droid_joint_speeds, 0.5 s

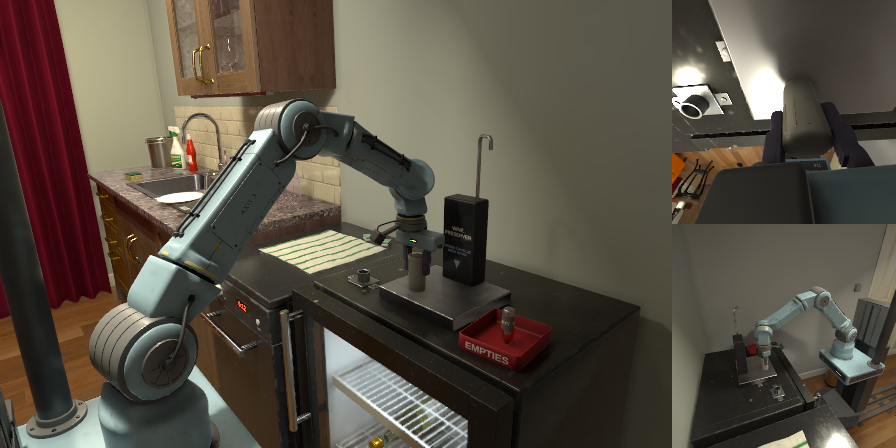R joints -12 42 -10 79 -11 70 -26, 653 68 85, -1 0 -100, 13 -99 0, 38. Torso joints 504. Base. Camera -49 -628 474, 56 78 -28, 80 -59 -4

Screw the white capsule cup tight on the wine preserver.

[-0.25, 0.15, -0.55, -0.15, 0.38, 0.18, 1.77, 1.00, 0.000, 0.000, 0.000, 0.000]
